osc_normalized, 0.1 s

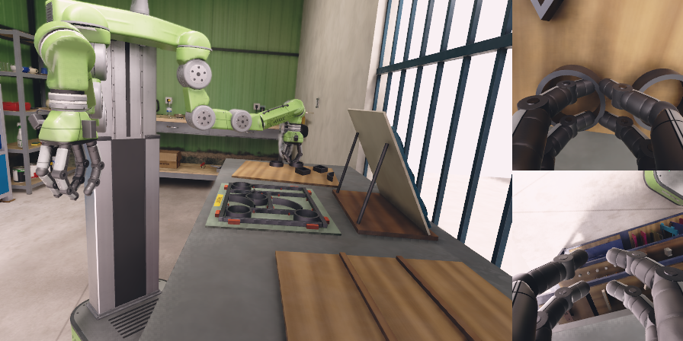R 522 -382 126, 0 0 -100, -47 88 0, 17, tips 18 -16 147, 18 17 147, -18 16 146, -18 -16 146. L 236 678 37, 0 0 -100, -71 -70 0, 1, tips 19 8 146, 18 -10 146, -18 -10 145, -18 8 145. Base. Camera 1175 -576 314, -67 71 -21, 72 69 7

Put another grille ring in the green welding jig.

[0.000, 0.000, 0.000, 0.000, 0.000, 0.000, 0.73, 0.000, 0.000, 0.000, 0.000, 0.000, 0.000, 0.000, 0.000, 0.000, 0.000, 0.000, 0.000, 0.042, -0.060, 0.062, 0.000, 0.000, 0.000, 1.00, 0.000, 0.000, 0.000, 0.000, 0.008, -0.004, 0.000, 0.000, 0.000, 0.000, 0.000, 0.000, 0.000, 0.000, 0.000]
